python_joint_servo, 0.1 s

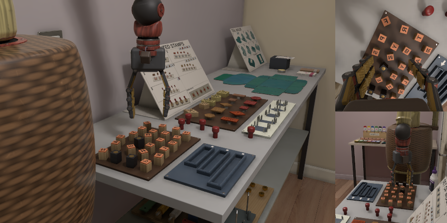R joints -5 33 35 95 -1 17 -28, 534 45 98, -1 -1 -100, 56 -83 0, 81. Torso joints 418. Camera -181 -488 395, 79 52 -32, 55 -84 1
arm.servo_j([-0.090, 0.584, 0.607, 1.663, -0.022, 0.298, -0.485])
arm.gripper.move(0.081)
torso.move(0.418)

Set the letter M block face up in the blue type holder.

arm.servo_j([-0.087, 0.637, 0.625, 1.630, 0.007, 0.253, -0.577])
arm.gripper.move(0.041)
